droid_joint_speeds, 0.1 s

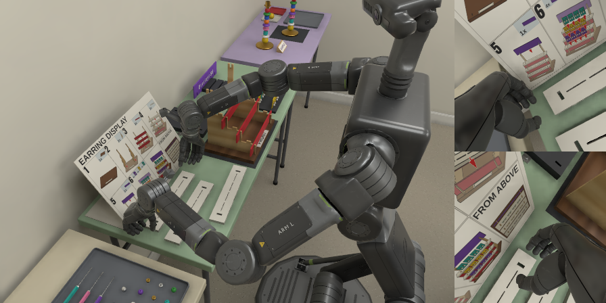R joints 79 2 -100 45 -101 75 -44, 595 -17 74, 8 50 -86, 7 -87 -49, 45, tips 16 17 125, 21 77 125, 4 77 125, -13 77 122, -28 79 110. L joints 44 35 -43 74 43 -67 25, 574 277 53, -16 -5 -99, -99 0 16, 22, tips 15 -29 124, 21 -66 126, 4 -65 125, -12 -66 121, -28 -68 109. Torso joints 363. Base. Camera 78 832 977, 28 -70 -66, -93 -38 0

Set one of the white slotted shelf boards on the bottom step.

[-0.04, -0.04, -0.01, -0.09, 0.00, -0.04, -0.04, 0.53, 0.000, 0.000, 0.000, 0.000, 0.000, 0.000, 0.000, 0.000, 0.000, 0.000, 0.000, 0.000, 0.000, 0.000, 0.000, -0.01, -0.01, 0.00, -0.03, 0.00, 0.03, -0.01, 0.77, 0.000, 0.000, 0.000, 0.000, 0.000, 0.000, 0.000, 0.000, 0.000, 0.000, 0.000, 0.000, 0.000, 0.000, 0.000, 0.000, 0.000, 0.000, 0.00]
